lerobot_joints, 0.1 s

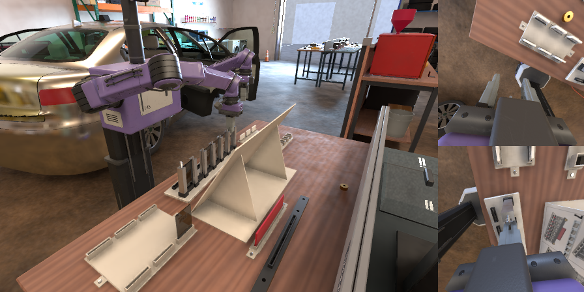R joints 110 -11 72 79 -40 -87 17, 401 158 121, 1 0 -100, 100 2 1, 3. L joints 127 109 72 124 -35 -142 81, 330 470 182, 0 0 -100, 17 -99 0, 46. Torso joints 790. Base. Camera 837 -738 537, -43 78 -45, 88 48 -1
{"right_j1.pos": 110.4, "right_j2.pos": -11.4, "right_j3.pos": 71.6, "right_j4.pos": 78.9, "right_j5.pos": -40.1, "right_j6.pos": -86.8, "right_j7.pos": 17.5, "right_grip.pos": 3, "left_j1.pos": 126.6, "left_j2.pos": 109.4, "left_j3.pos": 71.5, "left_j4.pos": 123.5, "left_j5.pos": -35.0, "left_j6.pos": -142.0, "left_j7.pos": 81.2, "left_grip.pos": 49, "t1.pos": 789.8, "forward.pos": 0.0, "left.pos": 0.0, "turn_left.pos": 0.0}

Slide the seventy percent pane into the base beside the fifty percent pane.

{"right_j1.pos": 109.3, "right_j2.pos": -11.3, "right_j3.pos": 71.6, "right_j4.pos": 78.9, "right_j5.pos": -41.3, "right_j6.pos": -86.6, "right_j7.pos": 17.7, "right_grip.pos": 0, "left_j1.pos": 126.5, "left_j2.pos": 109.4, "left_j3.pos": 71.6, "left_j4.pos": 123.5, "left_j5.pos": -35.0, "left_j6.pos": -142.0, "left_j7.pos": 81.2, "left_grip.pos": 49, "t1.pos": 789.6, "forward.pos": 0.0, "left.pos": 0.0, "turn_left.pos": 0.0}
